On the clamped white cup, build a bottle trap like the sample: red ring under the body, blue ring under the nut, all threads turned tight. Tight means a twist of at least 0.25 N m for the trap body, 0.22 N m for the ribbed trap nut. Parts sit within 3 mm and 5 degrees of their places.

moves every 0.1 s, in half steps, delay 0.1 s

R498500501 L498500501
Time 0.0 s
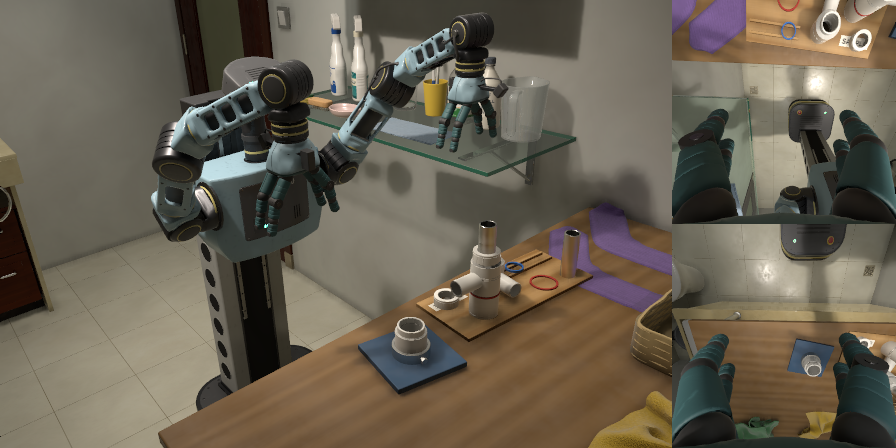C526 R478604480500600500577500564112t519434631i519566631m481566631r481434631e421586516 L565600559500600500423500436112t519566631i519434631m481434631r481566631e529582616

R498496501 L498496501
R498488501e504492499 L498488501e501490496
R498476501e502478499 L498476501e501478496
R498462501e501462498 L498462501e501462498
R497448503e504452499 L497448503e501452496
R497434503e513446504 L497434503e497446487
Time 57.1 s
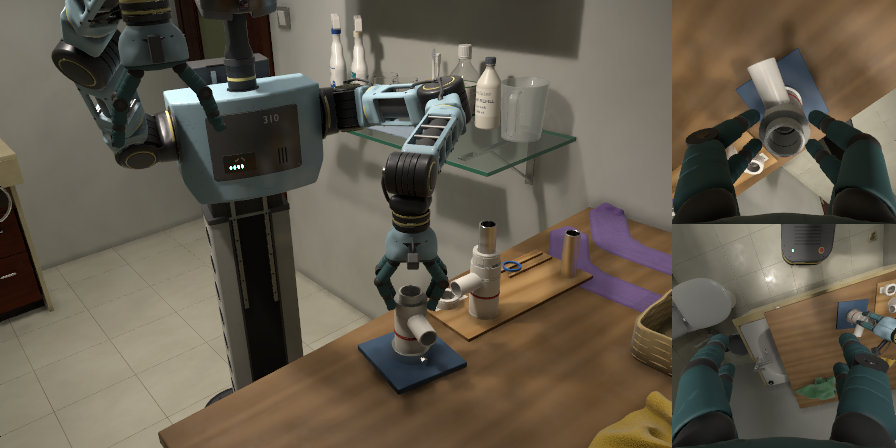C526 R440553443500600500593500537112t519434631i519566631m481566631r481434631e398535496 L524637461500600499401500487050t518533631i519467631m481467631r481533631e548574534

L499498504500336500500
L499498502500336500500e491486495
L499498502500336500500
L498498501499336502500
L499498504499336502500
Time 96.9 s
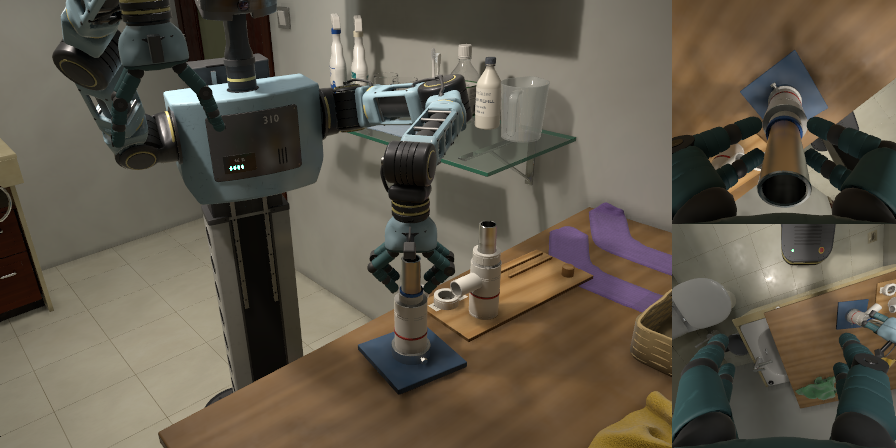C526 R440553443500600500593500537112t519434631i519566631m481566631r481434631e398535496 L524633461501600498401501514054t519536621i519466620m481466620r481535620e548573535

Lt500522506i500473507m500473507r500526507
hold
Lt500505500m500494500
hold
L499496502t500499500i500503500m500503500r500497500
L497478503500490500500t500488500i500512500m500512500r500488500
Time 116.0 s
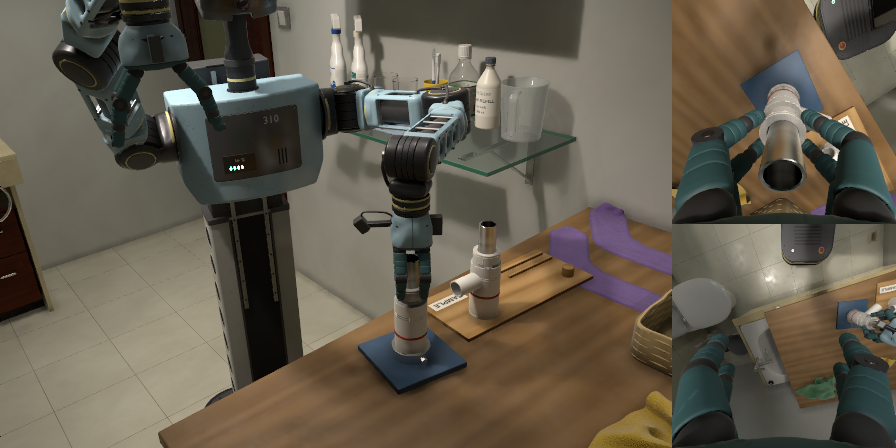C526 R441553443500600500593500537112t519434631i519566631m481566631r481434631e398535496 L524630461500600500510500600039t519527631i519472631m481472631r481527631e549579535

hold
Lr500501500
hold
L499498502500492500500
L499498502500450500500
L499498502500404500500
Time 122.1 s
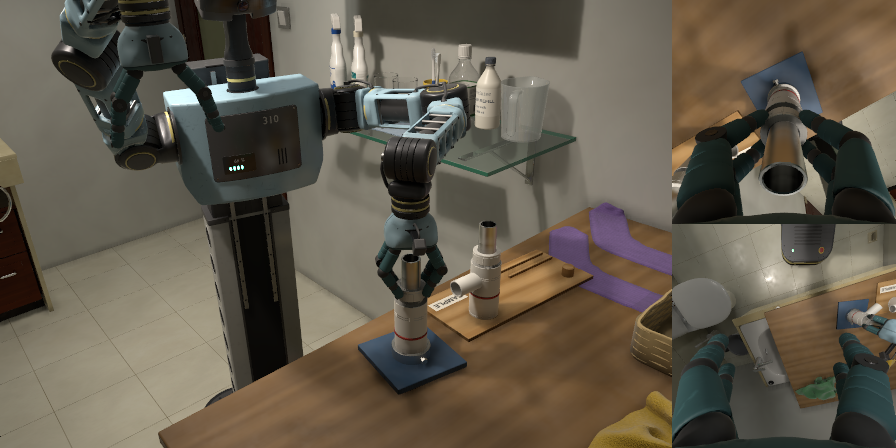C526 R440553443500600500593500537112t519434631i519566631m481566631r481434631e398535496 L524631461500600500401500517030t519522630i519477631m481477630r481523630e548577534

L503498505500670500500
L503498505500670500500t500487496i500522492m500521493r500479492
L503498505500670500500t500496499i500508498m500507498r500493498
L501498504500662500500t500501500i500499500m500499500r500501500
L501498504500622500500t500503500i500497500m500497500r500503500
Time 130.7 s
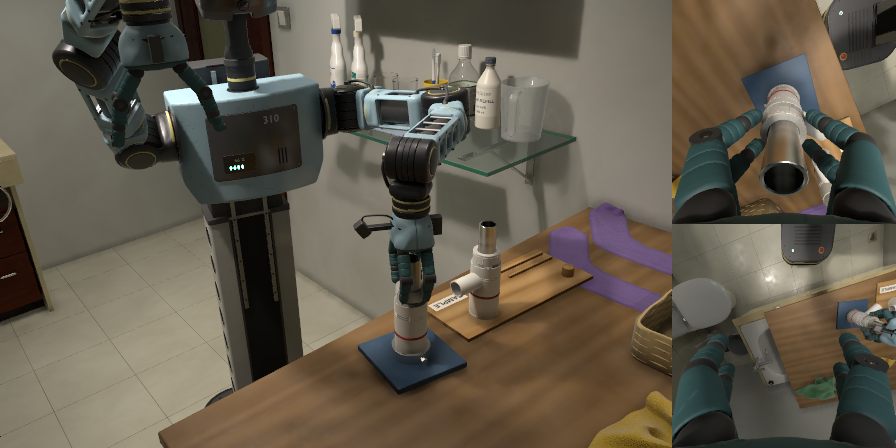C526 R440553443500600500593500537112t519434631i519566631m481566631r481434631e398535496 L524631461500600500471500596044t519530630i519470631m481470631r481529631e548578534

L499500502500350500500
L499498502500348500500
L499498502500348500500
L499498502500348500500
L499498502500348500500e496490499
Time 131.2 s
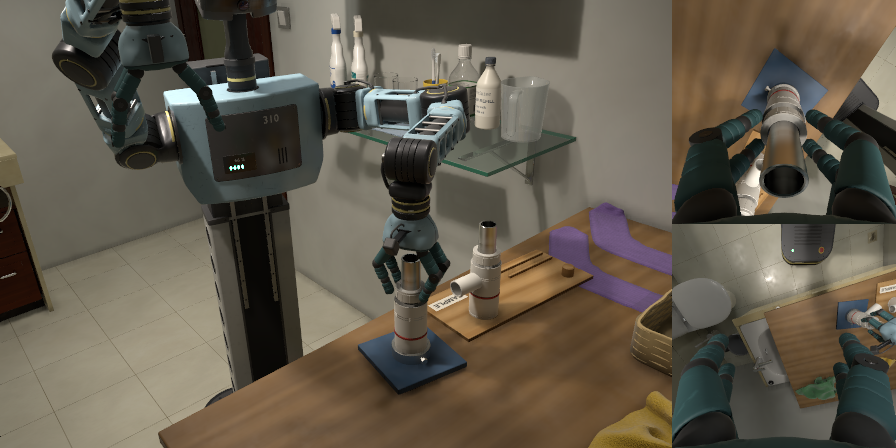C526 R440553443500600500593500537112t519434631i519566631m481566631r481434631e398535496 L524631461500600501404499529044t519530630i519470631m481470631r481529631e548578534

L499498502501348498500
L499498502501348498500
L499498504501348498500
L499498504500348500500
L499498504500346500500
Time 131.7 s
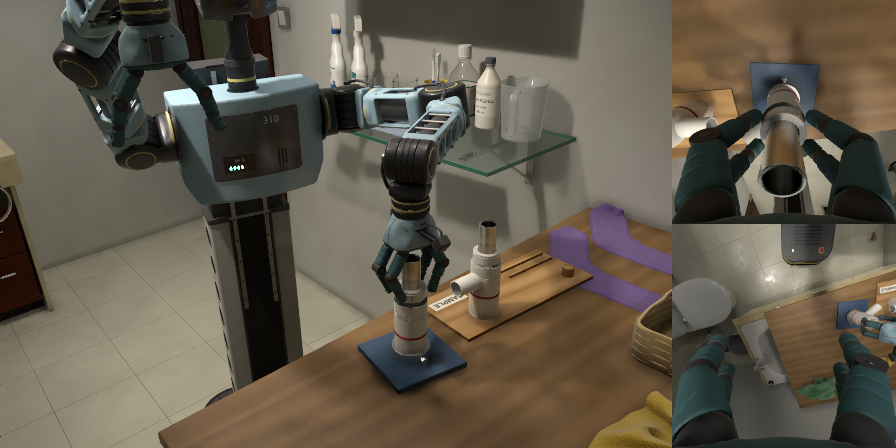C526 R440553443500600500593500537112t519434631i519566631m481566631r481434631e399535496 L524631461500600501423500436044t519530630i519470631m481470631r481529631e548576534

L499500502500346500500
L499500502500348500500
L499500502501354498500t500496501i500505500m500505500r500495500
L499500502501384498500
L499498504500420500500t500496500i500505500m500505500r500495500
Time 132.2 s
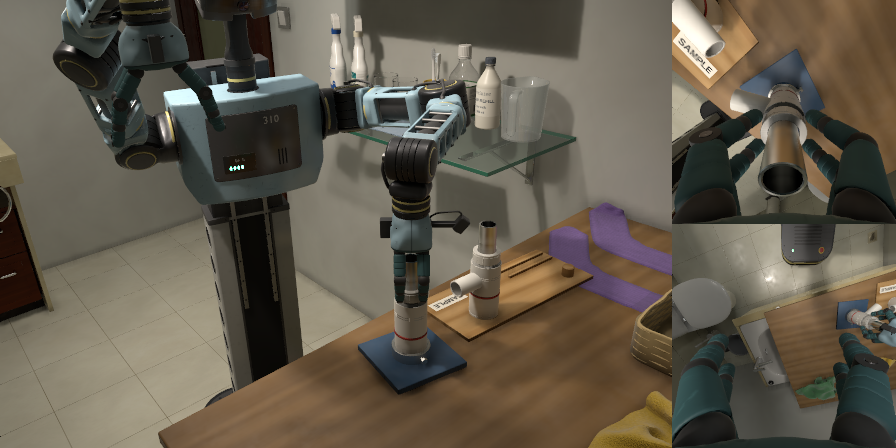C526 R440553443500600500593500537112t519434631i519566631m481566631r481434631e399535496 L524631461500600500511500401040t519528631i519472631m481472631r481527631e548575534

L499498502500456500500t499495500i500505500m500505500r500495500
Lt499495499i500507499m500506499r500494499
Lt500487496i500520493m500519494r500480494
Lt500484494i500525490m500525490r500476490
Lt500486495i500523491m500522491r500478491
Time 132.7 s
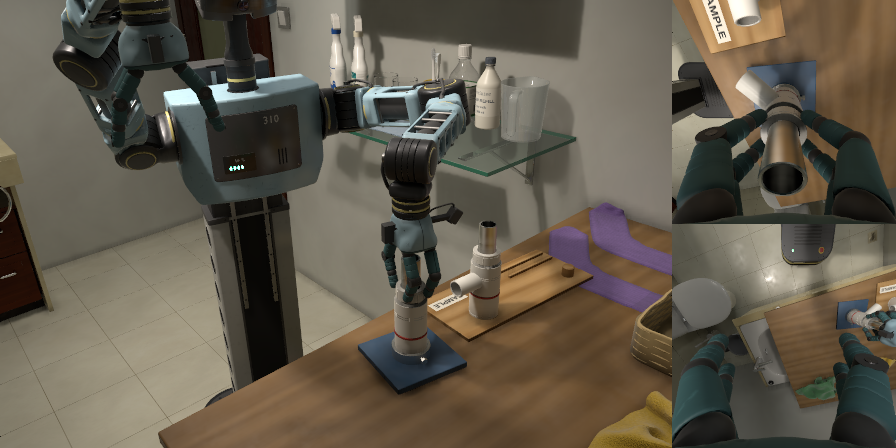C526 R440553443500600500593500537112t519434631i519566631m481566631r481434631e398535496 L524631461500600500537501407031t519523630i519476631m481477631r481523631e548575534

Lt500488496i500522492m500520492r500479492
Lm500520493r500480493
hold
hold
L499496502i500521492
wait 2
L499496502500548500500e496496499
L499496502498598499500
L499496502498640499500
L501496502498660499500i500523491m500521492r500479492
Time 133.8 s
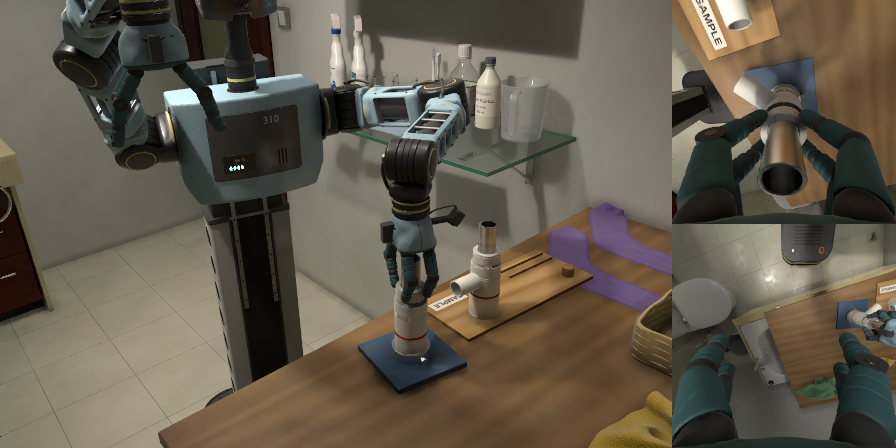C526 R440553443500600500593500537112t519434631i519566631m481566631r481434631e398535496 L524631461500600500511500401031t519523630i519476631m481477630r481523631e548575534

L501496502500666500500t499486495i500526489m500524490r500476490
L501496502500668500500t499484495i500529488m500527489r500473489
L499496502500668500500t499483494i500530487m500528488r500471488
L499496502500668500500r500471487
L499496502499668502500
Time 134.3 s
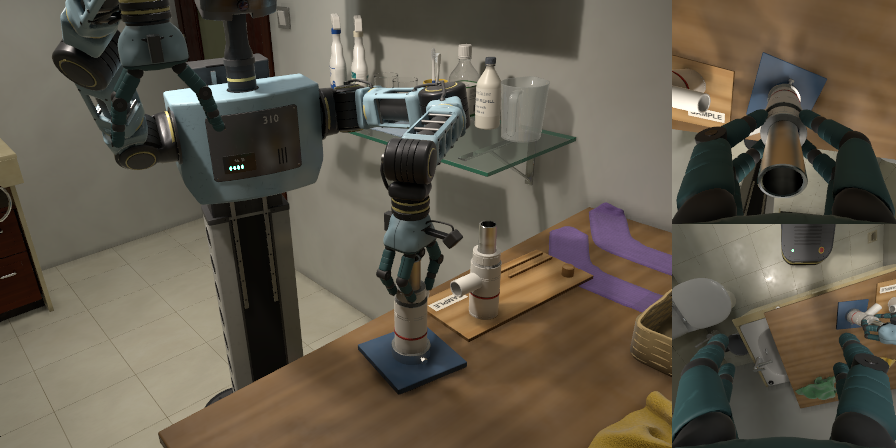C526 R440553443500600500593500537112t519434631i519566631m481566631r481434631e398535496 L524631461500600501418500443030t519523630i519476631m481477630r481523631e548577534

L499496502499666502500
L499496502499644502500r500472488e498498499
L499496502498618499500
L499496502498586499500
L499496502500562500500
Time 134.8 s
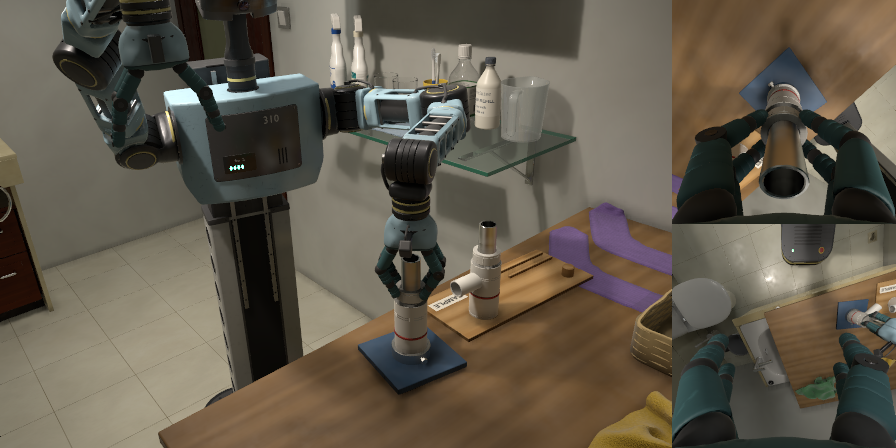C526 R441553443500600500593500537112t519434631i519566631m481566631r481434631e398535496 L524631461500600500406500534030t519523630i519476631m481477630r481523631e548577534

L499496502500538500500
hold
hold
hold
hold
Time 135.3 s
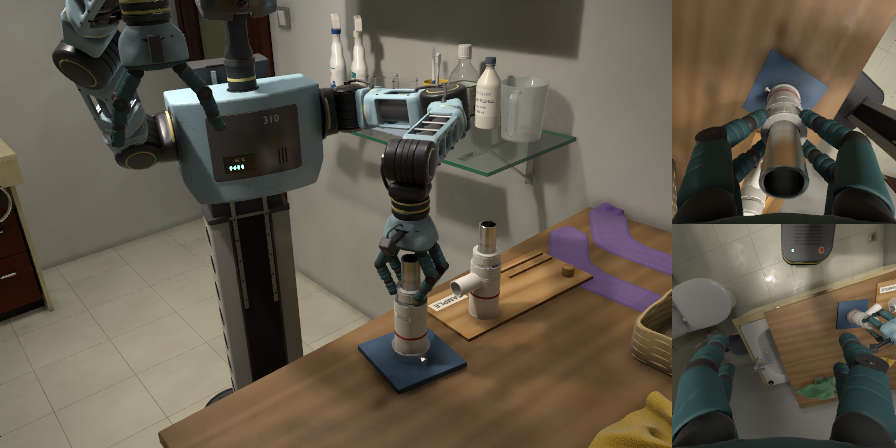C526 R441553443500600500593500537112t519434631i519566631m481566631r481434631e398535496 L524632461500600500416500554030t519523630i519476631m481477630r481523631e548577534

hold
L499496502500514500500
L499496502500528500500
L499496502500540500500
L499496502500546500500
L499496502499548502500
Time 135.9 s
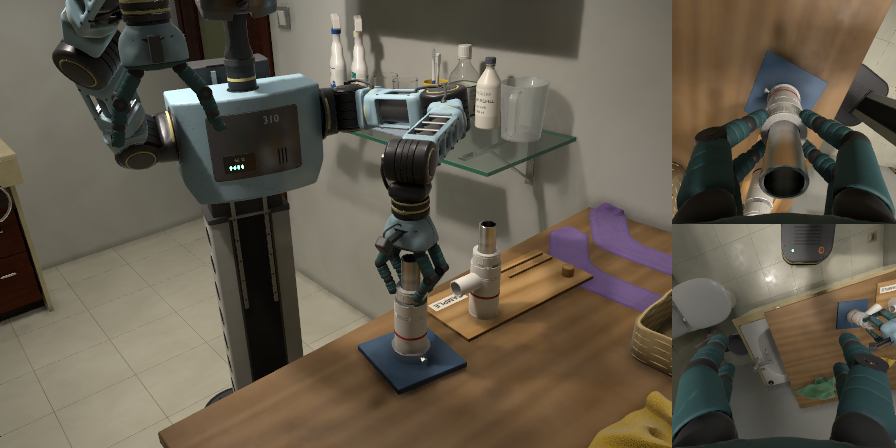C526 R440553443500600500593500537112t519434631i519566631m481566631r481434631e398535496 L524632461500600500426500567030t519523630i519476631m481477630r481523631e548578534

L499496502499546502500
L499496502500536500500
hold
L499494502500510500500
hold
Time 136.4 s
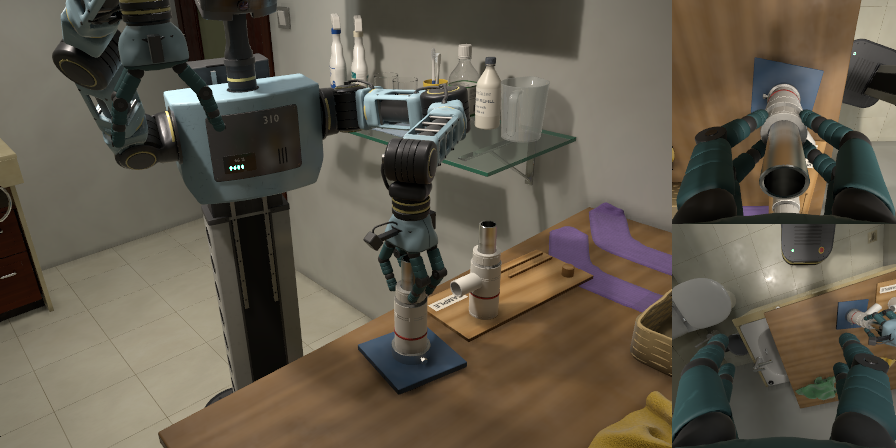C526 R440553443500600500593500537112t519434631i519566631m481566631r481434631e398535496 L524632461500600500442500581030t519523630i519476631m481477630r481523631e548578534

hold
hold
L498496501500514500500
L498496501500528500500
L497496503500540500500
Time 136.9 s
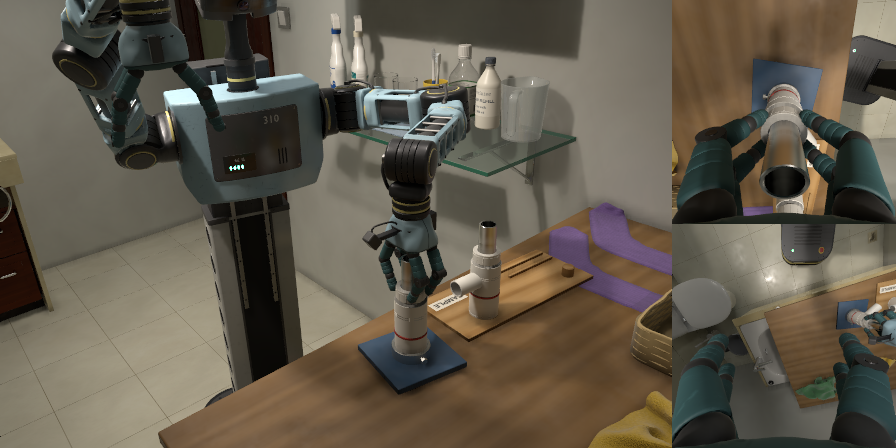C526 R441553443500600500593500537112t519434631i519566631m481566631r481434631e398535496 L524632461500600500446500584030t519523630i519476631m481477630r481523631e548578534

L497494503500546500500
L497494503500548500500
L498494501500546500500t500489497i500521492m500519493r500480492
L497494503500534500500t500490497i500520493m500518494r500481493
Lr500480493
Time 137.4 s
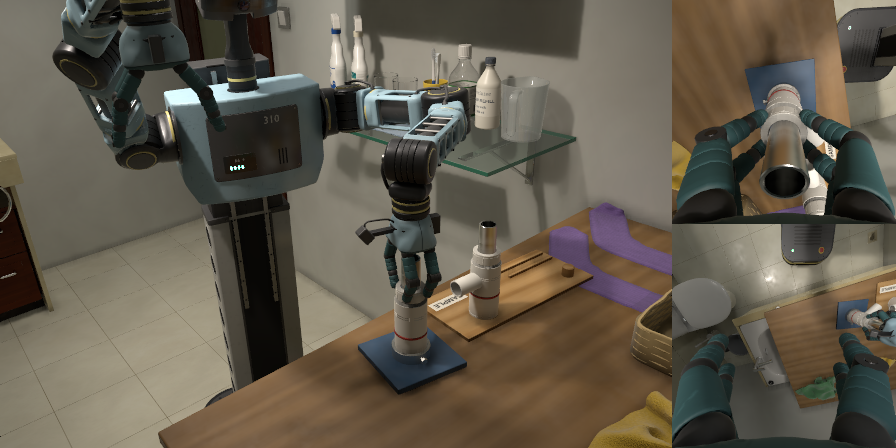C526 R441553443500600500593500537112t519434631i519566631m481566631r481434631e398535496 L524632461500600500473500596031t519523630i519476631m481477630r481524631e548578534

Lt499489497i500521493
L497496503500504500500t499488497i500523492m500520493r500477492
Lt499489497i500521492m500519493r500479492
Lt499488497i500522492m500520493r500478492
Lt499486495i500525490m500523491r500475490
Lt500489497i500520493m500518494r500480493
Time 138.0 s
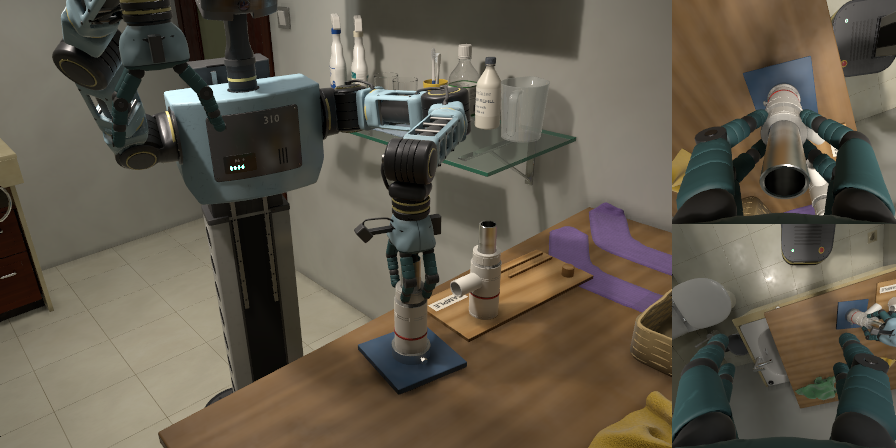C526 R441553443500600500593500537112t519434631i519566631m481566631r481434631e398535496 L524632461500600500477500597032t519523630i519476631m481477631r481524631e548579534

Lt500496499i500507498m500506498r500493498
Lt500501500i500499500m500499500r500501500
Lt500503500i500497500m500497500r500503500
Lt500504500i500496500m500497500r500504500
hold
L499498502
Lm500499500
hold
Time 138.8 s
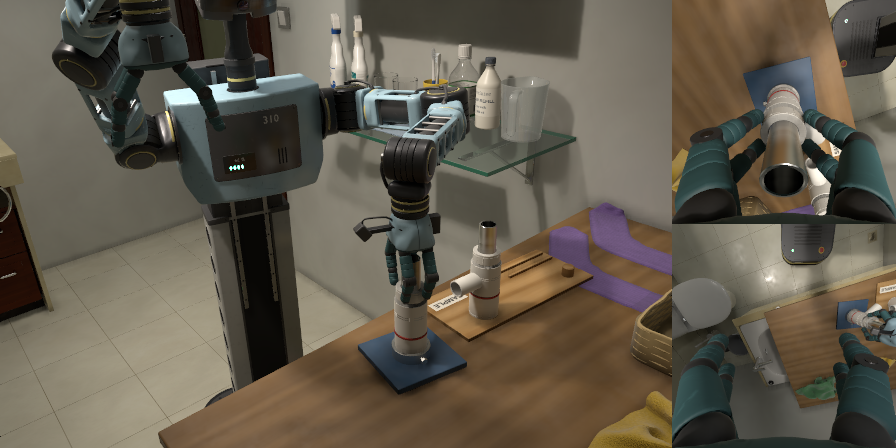C526 R440553443500600500593500537112t519434631i519566631m481566631r481434631e398535496 L524631461500600500477500597041t519528631i519471631m481472631r481528631e548578534

hold
Lt500501500m500499500
Lt499501500r500501500
Lm500499500
L499500504
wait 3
L499498502500452500500t500501500i500499500m500499500r500501500
L499498502500404500500
L499498502500362500500
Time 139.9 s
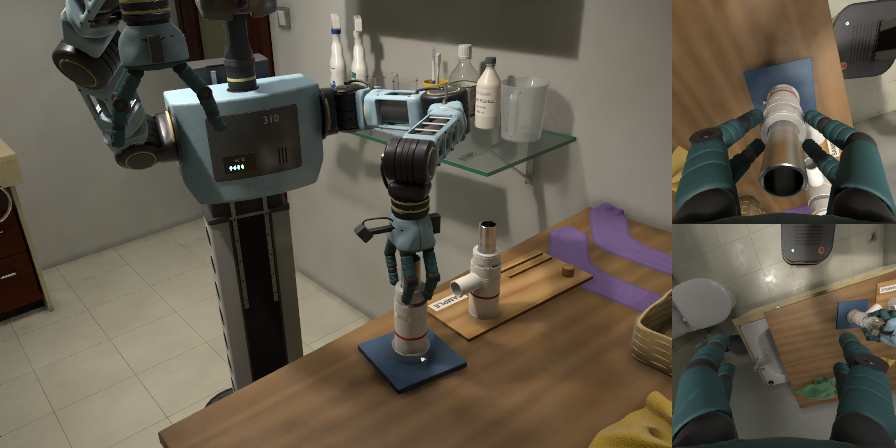C526 R440553443500600500593500537112t519434631i519566631m481566631r481434631e398535496 L524631461500600500461500592043t518529631i519470631m481471631r481529631e548578534

L499500502500346500500
L499500502500340500500
L499498502500336500500e496490499
L498498501500336500500
L498498501501336498500
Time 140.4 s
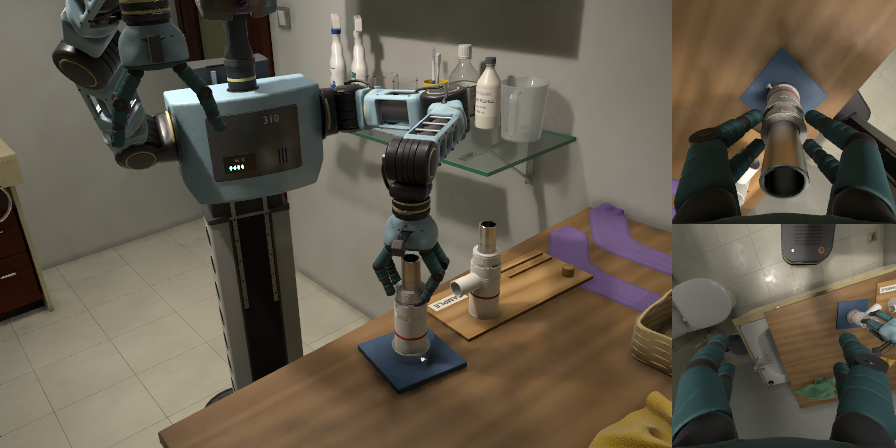C526 R440553443500600500593500537112t519434631i519566631m481566631r481434631e398535496 L524631461499600501401499514043t518529631i519470631m481471631r481530631e548577534

L497498503501336498500
L499498504501334498500
L499498504500334500500
L501498502498334499500
L499498502500336500500
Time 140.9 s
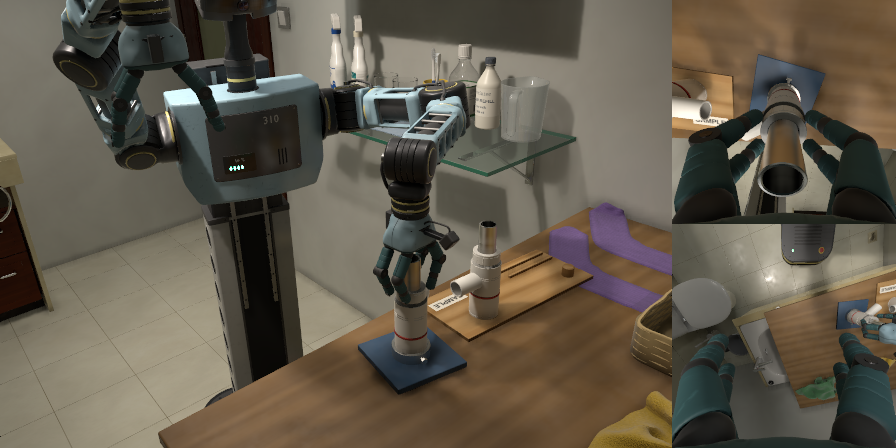C526 R440553443500600500593500537112t519434631i519566631m481566631r481434631e399535496 L524631461500600500441500419043t518530631i519470631m481471631r481530631e548576534

L499498502501336498500
L499500502500336500500e495490496
L499500502500336500500
L499500502500336500500
L499498502500334500500
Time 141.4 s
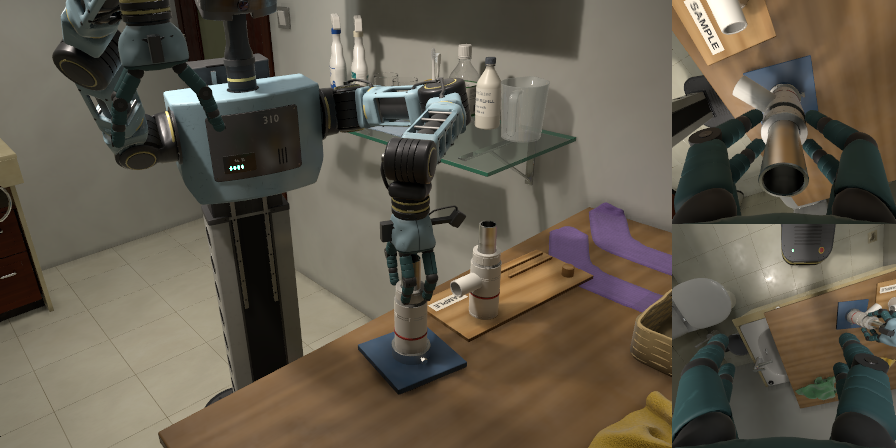C526 R440553443500600500593500537112t519434631i519566631m481566631r481434631e398535496 L524631461500600500552500414043t518530631i519470631m481471631r481530631e548574534

L499498502500334500500
L499498504500342500500t500496500i500505500m500504500r500495500
L499498504500376500500
L499500504500416500500t500496500i500505500m500504500
L499498502500454500500t500501500i500505500m500504500r500501500
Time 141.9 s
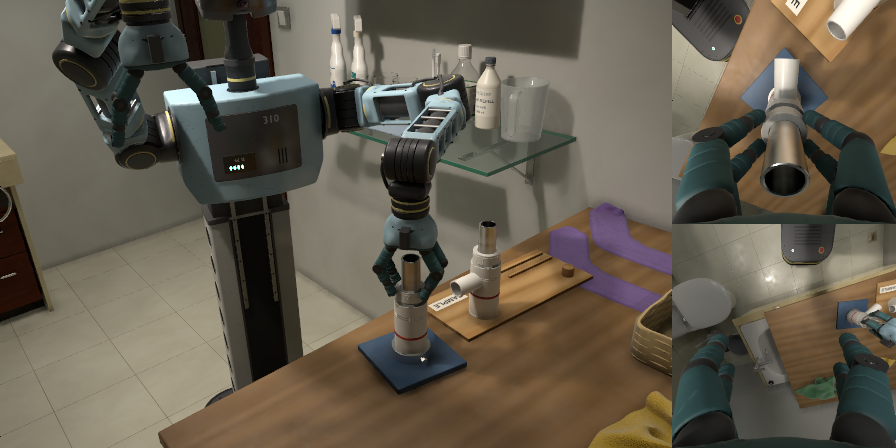C526 R440553443500600500593500537112t519434631i519566631m481566631r481434631e398535496 L524631461500600500598500479036t518526631i519474631m481474631r481526631e547573535

Li500499500m500504500r500501500
Lt500496500i500506499m500506499r500493499
Lt500486497i500520494m500519494r500479494
Lt500482495i500526490m500525491r500473491
Lt500485495m500524491r500475491
L499498502500504500500r500476491
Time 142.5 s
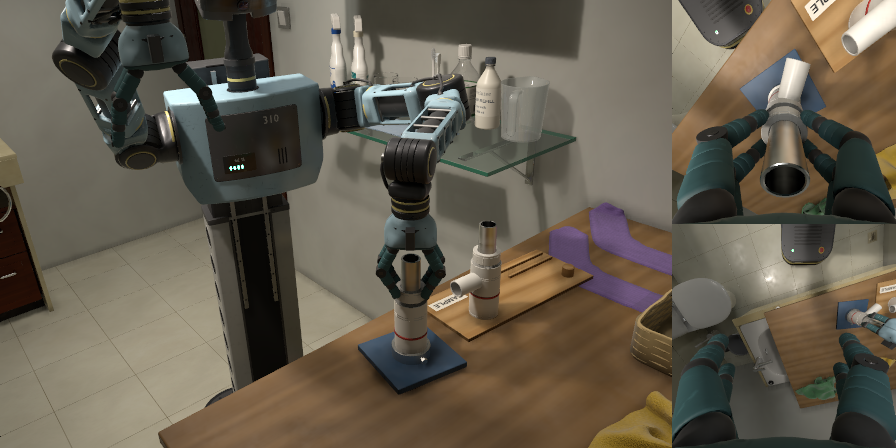C526 R441553443500600500593500537112t519434631i519566631m481566631r481434631e398535496 L524631461500600500599500489030t519523630i519477631m481477631r481524631e547573534

L499498502500524500500m500523491r500477491
L499498502500546500500
L499498504500564500500
L499498504500574500500e497500497
L499498504500576500500i500525490m500524491r500476491
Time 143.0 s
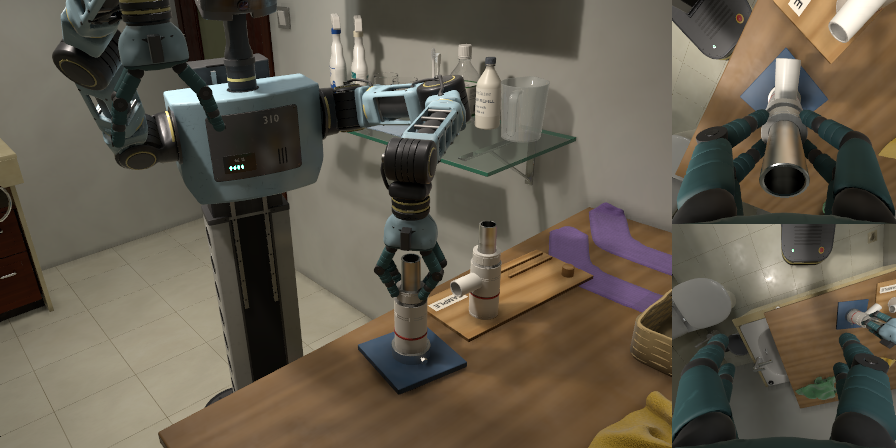C526 R440553443500600500593500537112t519434631i519566631m481566631r481434631e398535496 L524631461500600500593500462030t519523630i519477631m481477631r481524631e547574534

L499498502500578500500
L499498502500578500500t500485495i500526489m500525490r500475490
L499498502500578500500
L499498502500578500500i500527488m500526489r500474489
L499498502500578500500t499485495r500473489
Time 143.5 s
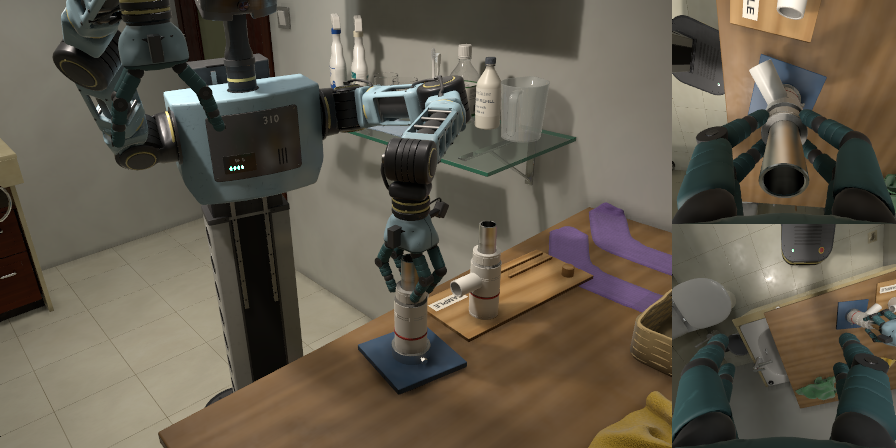C526 R440553443500600500593500537112t519434631i519566631m481566631r481434631e398535496 L524631461500600500562501422030t519523630i519477631m481477631r481524631e547574534

L499498502500580500500i500528488
L499498502500580500500t499484494m500527488
L499498502498580499500i500529487r500472488
L497498503498578499500
L497498503498578499500m500528487r500471487
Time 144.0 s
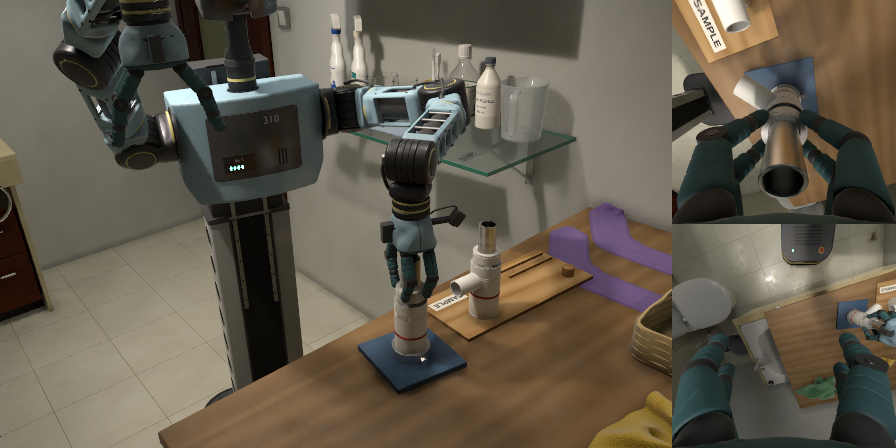C526 R440553443500600500593500537112t519434631i519566631m481566631r481434631e399535496 L524631461500600500515500401030t519523630i519477631m481477631r481524631e548575534

L498498501500578500500t499483494i501530486
L498498501500578500500m501529487
L498498501500578500500t499482494i501531486r501470487
L498498501500580500500
L498498501500580500500
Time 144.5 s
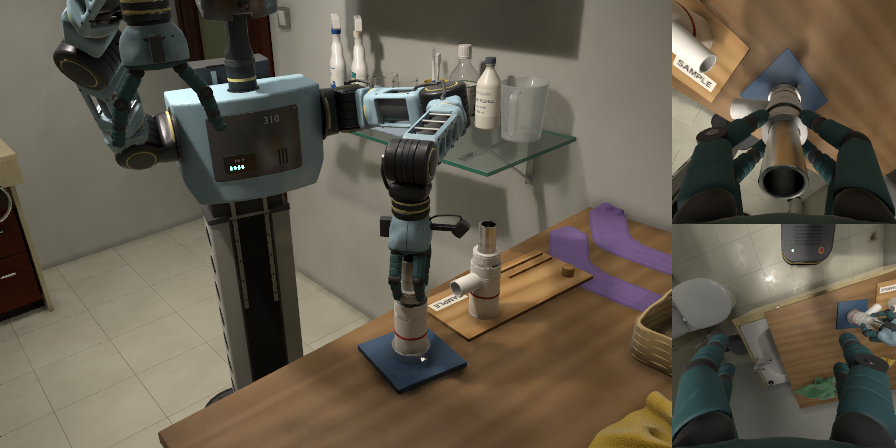C526 R441553443500600500593500537112t519434631i519566631m481566631r481434631e398535496 L524632461500600500465500406029t519523630i519477631m481478630r481523631e548576534

L497498503500580500500i501530486m501529487r501470487
L497498503500578500500
L497498503500578500500
L497498503500578500500e497498497
L497498503500578500500
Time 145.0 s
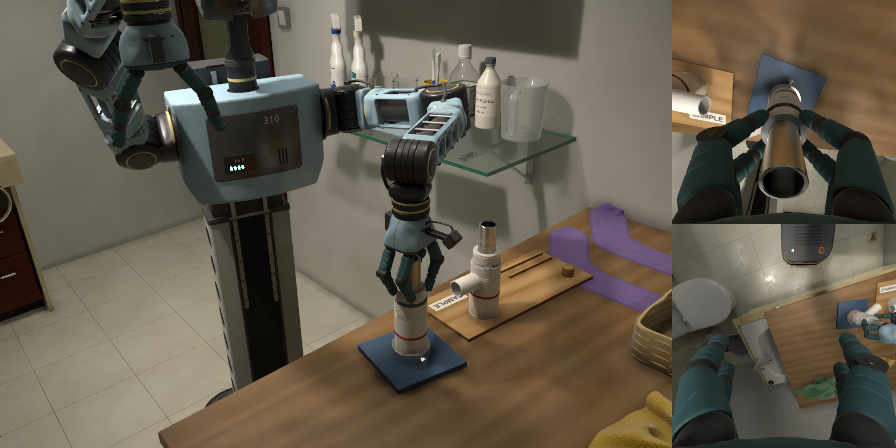C526 R441553443500600500593500537112t519434631i519566631m481566631r481434631e398535496 L524632461500600500423500436030t519523630i519477631m481478630r481523631e548577534

L497498503500580500500
L497498503499580502500
L497498503499580502500
L497498503499578502500t499483494i501529486m501528487r501471487
L497498503500578500500
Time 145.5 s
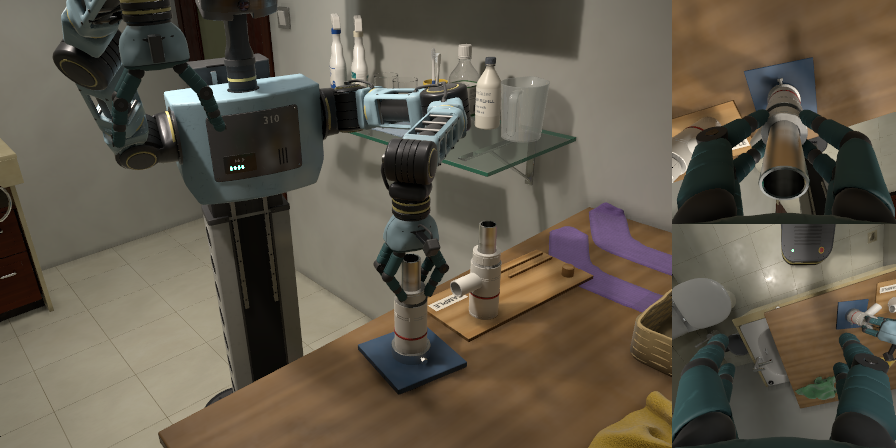C526 R441553443500600500593500537112t519434631i519566631m481566631r481434631e398535496 L524632461500600500402500482030t519523630i519477631m481478630r481523631e548577534

L497498503500578500500
L497498503500578500500i501530487m501529487r501470487
L497498503500578500500t499482494i501531486m501530486r501470486
L497498503500578500500
L497498503500580500500
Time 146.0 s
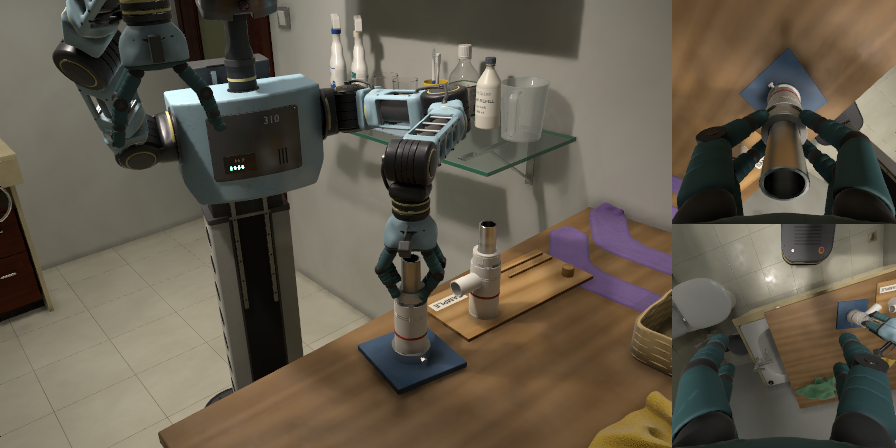C526 R441553443500600500593500537112t519434631i519566631m481566631r481434631e398535496 L524632461500600500405500533030t519523630i519477631m481478630r481523630e548578534

L497498503500580500500i501530486m501529487r501470486
L497498503500580500500
L497498503500578500500
L497498503499578502500
L497498503499578502500
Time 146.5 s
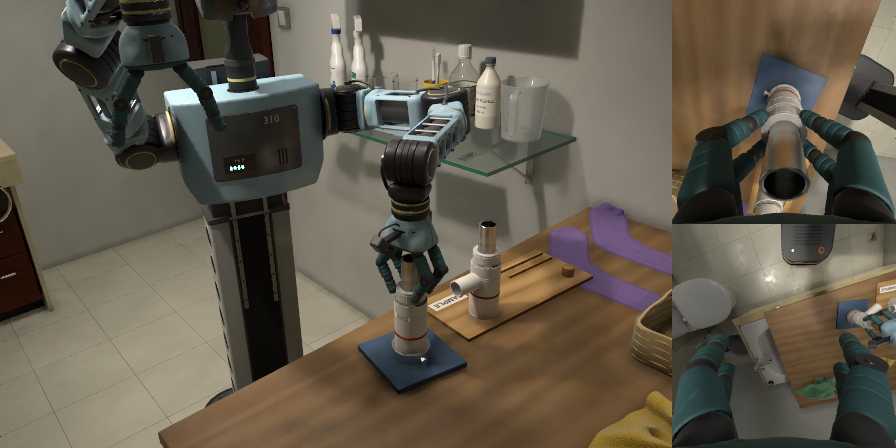C526 R441553443500600500593500537112t519434631i519566631m481566631r481434631e398535496 L524632461500600500434500575030t519523630i519477631m481478630r481523630e548579534

L499500504500578500500
L499500504500580500500
L497500503500580500500i501530486m501529487r501470487
L497500503500578500500i501530486m501529487r501470487
L499498502500496500500i501530486m501529487r501470486
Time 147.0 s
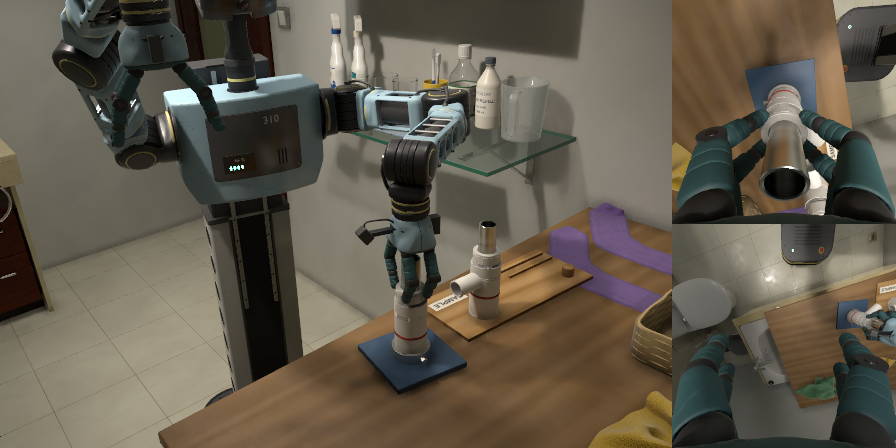C526 R440553443500600500593500537112t519434631i519566631m481566631r481434631e398535496 L524632461500600500479500598030t519523630i519477631m481478630r481523630e548580534

Lt499483494i501531486m501529487r501470486
Li501531486m501529487r501470486
Li501530487m501530487r501470487
Li501530487m501530487r501470487
Lt500482494i501530486m501530486r501470487
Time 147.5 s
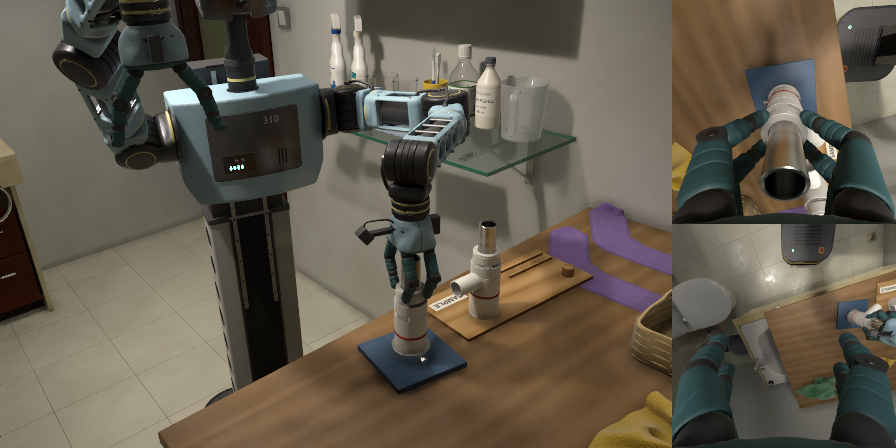C526 R440553443500600500593500537112t519434631i519566631m481566631r481434631e398535496 L524632461500600500469500595030t519523630i519478630m481477630r481523630e548580534

L499498504500504500500i501530486m501530486r501470487
L499498504500510500500i501530486m501530486r501470487
L499498504500512500500i501530486m501530486r501470486
Li501530486m501530486r501470486
Li501530486m501530487r501470487
Li502530486m502529487r502470487
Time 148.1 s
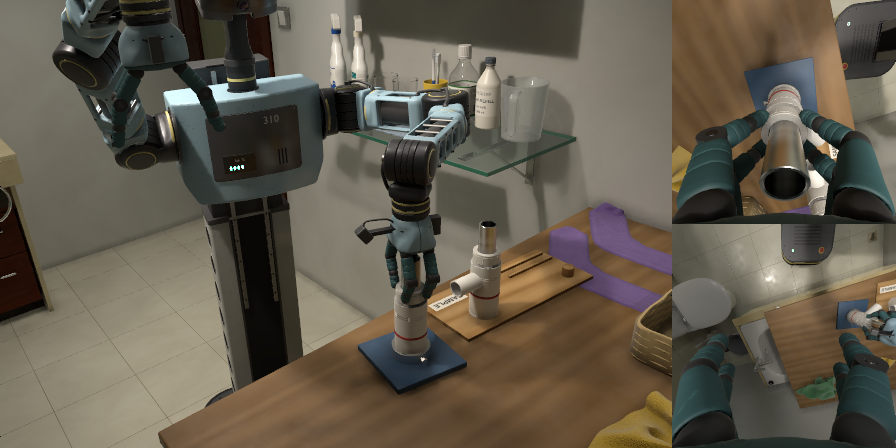C526 R441553443500600500593500537112t519434631i519566631m481566631r481434631e398535496 L524632461500600500474500597030t519523630i519477630m481478630r481523630e548580534

Li502530486m502529487r502470487
Lt499483494i502530486m502529487r502470487
L499498502500502500500i502530487m502529487r502471487
L499498502500512500500i502530487m502529487r502471487
L499498504500526500500i502530487m502529487r502471487
L499498504500538500500i502530486m502529487r502470487
L499498504500546500500i502530486m502528487r502470487
L497498503500550500500i502530486m502527487r502471487
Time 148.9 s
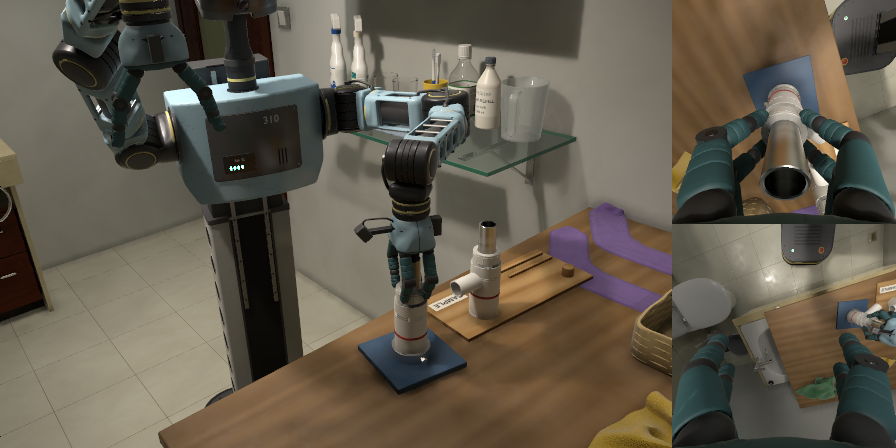C526 R441553443500600500593500537112t519434631i519566631m481566631r481434631e398535496 L524632461500600500485500599030t520523630i519477631m481479630r481523630e548580534

L497498503500550500500i502530487m502527488r502471487
L497498503500540500500i502531486m502527488r502471487
Li502531485m502526488r502471487
Lt498484495i502531486m502526489r502472488
Lt497485495i502530487m502525489r502472488
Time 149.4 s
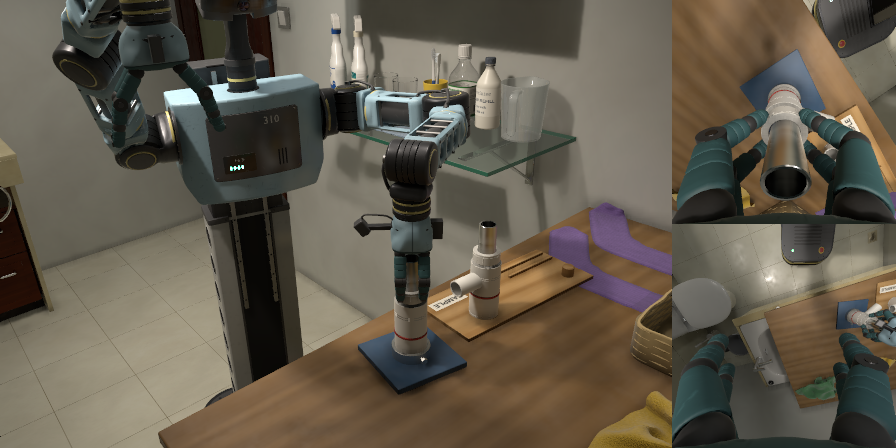C526 R441553443500600500593500537112t519434631i519566631m481566631r481434631e398535496 L524632461500600500509500600029t520522630i519477631m481479630r481523630e548580534

Li502529487m502525489r502473488
Lt497486495i502529487m503524489r502473488
Lt498488496i502525490m502521492r502477491
Lt499495499i501511497m501509497r501490497
Lt500501500i500499500m500499500r500501500
Lt500503500i500497500m500497500r500502500
L499498504498506499500t500505500i500496500m500496500r500504500
Lt499508500i500493500m500492500r500507500
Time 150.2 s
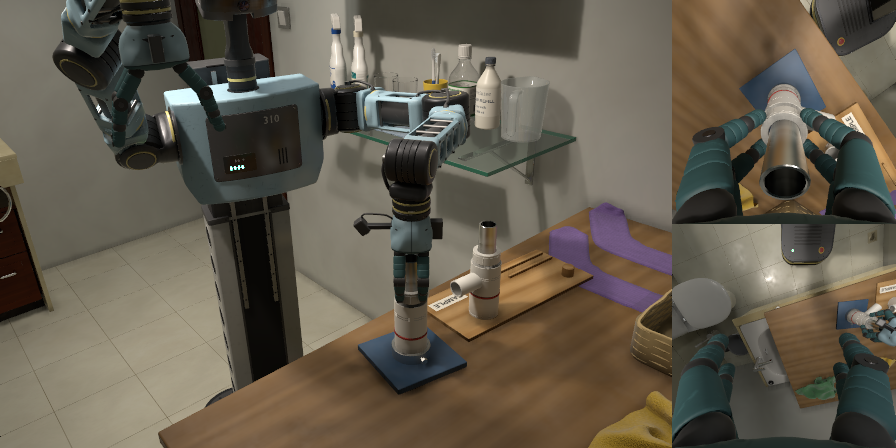C526 R441553443500600500593500537112t519434631i519566631m481566631r481434631e398535496 L524632461500600500511500599037t521526630i519473631m481475631r481526631e548580534

Lt498508501m500491500r500507500
Lt498504501i500496500m500492500r500504500
L499498502t499504500i500496500r500504500
L499480502t500511500i500489500m500489500r500511500
L499454502t500510500
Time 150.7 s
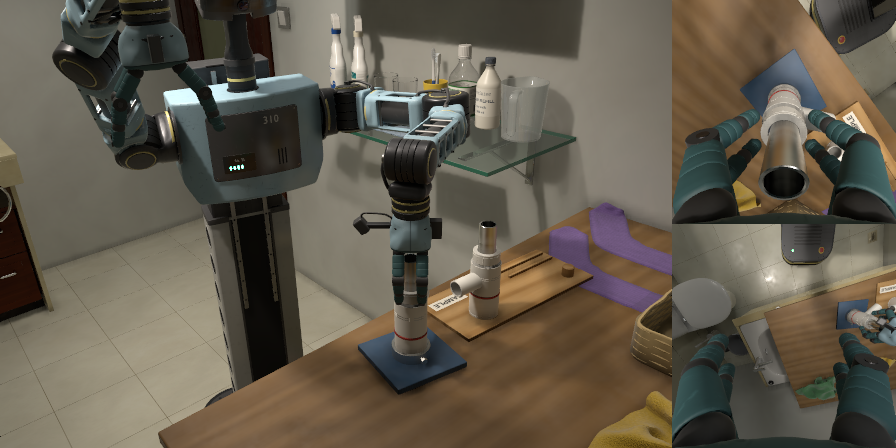C526 R440553443500600500593500537112t519434631i519566631m481566631r481434631e398535496 L524631461500600499513501599056t519536631i519465631m481464631r481535631e549580534

L499414502
L497380503r500504500
L494366521
L491370545
L488402571
